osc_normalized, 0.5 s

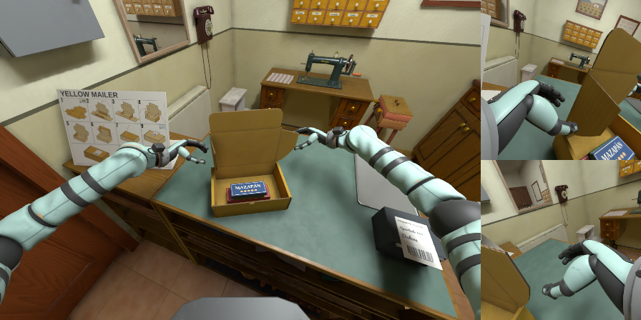R 635 -205 124, -7 86 -50, 100 8 0, 55, tips 13 7 104, 18 77 106, 4 73 105. L 538 120 150, 0 -87 -49, -100 0 1, 44, tips 13 -11 105, 18 -67 105, 3 -67 105. Base. Head 0 40. Camera 128 -1 543, 70 0 -71, 0 -100 0

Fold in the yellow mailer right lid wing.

[-0.007, 0.223, -0.054, 0.005, 0.006, -0.010, -0.25, 0.000, 0.032, 0.000, 0.000, -0.018, 0.000, 0.000, -0.013, 0.000, -0.378, 0.067, 0.068, 0.407, -0.021, 0.071, -0.41, 0.000, 0.029, 0.000, 0.000, -0.030, 0.000, 0.000, -0.032, 0.000, 0.000, 0.000, 0.000, 0.000, 0.000]
